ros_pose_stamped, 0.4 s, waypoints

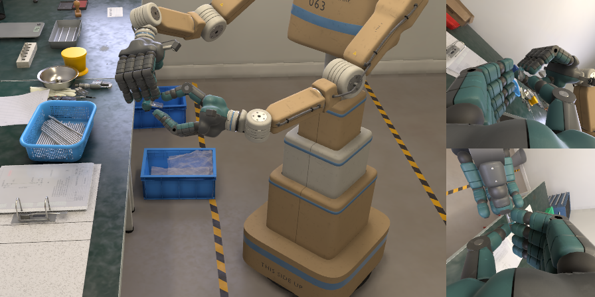R 771 -203 1066, 62 54 -56, 63 8 77, 1, tips 0 -35 184, 43 -8 168, 14 -8 168, -14 -8 168, -43 -8 168. L 732 -141 1037, 45 -89 8, -56 -22 80, 29, tips 0 30 180, 43 -25 183, 14 -25 183, -14 -25 183, -43 -25 183. Camera 1769 927 1905, -64 -53 -56, -65 76 2
right_pose: {position: {x: 0.7709, y: -0.2029, z: 1.0660}, orientation: {x: 0.505, y: 0.726, z: 0.452, w: 0.115}}
right_gripper: {position: 0.0007}
right_thumb: {thumb_x: 0.0000, thumb_y: -0.0346, thumb_z: 0.1836}
right_index: {index_x: 0.0427, index_y: -0.0080, index_z: 0.1675}
right_middle: {middle_x: 0.0142, middle_y: -0.0080, middle_z: 0.1676}
right_ring: {ring_x: -0.0142, ring_y: -0.0081, ring_z: 0.1675}
right_little: {little_x: -0.0427, little_y: -0.0081, little_z: 0.1675}
left_pose: {position: {x: 0.7318, y: -0.1406, z: 1.0372}, orientation: {x: 0.676, y: -0.058, z: 0.389, w: 0.623}}
left_gripper: {position: 0.0294}
left_thumb: {thumb_x: 0.0000, thumb_y: 0.0300, thumb_z: 0.1800}
left_index: {index_x: 0.0427, index_y: -0.0252, index_z: 0.1834}
left_middle: {middle_x: 0.0142, middle_y: -0.0252, middle_z: 0.1834}
left_ring: {ring_x: -0.0142, ring_y: -0.0252, ring_z: 0.1834}
left_little: {little_x: -0.0427, little_y: -0.0252, little_z: 0.1834}

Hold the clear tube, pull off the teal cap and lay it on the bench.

right_pose: {position: {x: 0.7703, y: -0.2030, z: 1.0663}, orientation: {x: 0.505, y: 0.726, z: 0.452, w: 0.114}}
right_gripper: {position: 0.0002}
right_thumb: {thumb_x: 0.0000, thumb_y: -0.0201, thumb_z: 0.1805}
right_index: {index_x: 0.0427, index_y: -0.0101, index_z: 0.1661}
right_middle: {middle_x: 0.0132, middle_y: -0.0126, middle_z: 0.1651}
right_ring: {ring_x: -0.0142, ring_y: -0.0101, ring_z: 0.1661}
right_little: {little_x: -0.0427, little_y: -0.0101, little_z: 0.1661}
left_pose: {position: {x: 0.7391, y: -0.1536, z: 1.0384}, orientation: {x: 0.677, y: -0.058, z: 0.389, w: 0.622}}
left_gripper: {position: 0.0238}
left_thumb: {thumb_x: 0.0000, thumb_y: 0.0279, thumb_z: 0.1804}
left_index: {index_x: 0.0427, index_y: -0.0246, index_z: 0.1830}
left_middle: {middle_x: 0.0142, middle_y: -0.0246, middle_z: 0.1830}
left_ring: {ring_x: -0.0142, ring_y: -0.0246, ring_z: 0.1830}
left_little: {little_x: -0.0427, little_y: -0.0246, little_z: 0.1830}
